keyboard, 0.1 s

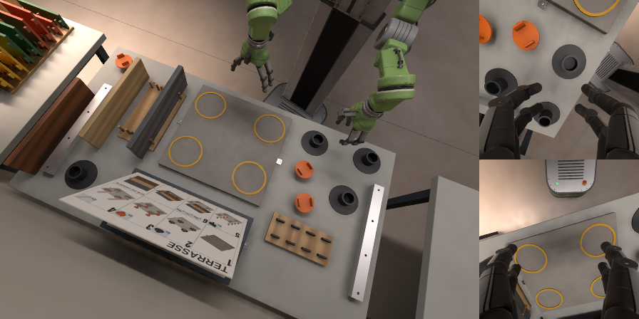R 85 682 572, 0 100 0, 79 0 -61, 126, tips 18 -74 147, 18 74 147, -18 74 147, -18 -74 147. L 425 712 364, 0 100 0, -3 0 100, 61, tips 18 42 147, 18 -35 147, -18 -35 147, -18 35 147. Base. Camera 1691, 5 94 33, 100 -6 0

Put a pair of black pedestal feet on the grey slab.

L> d11 f4 s2 e4 x3 thumb 0 -1 0
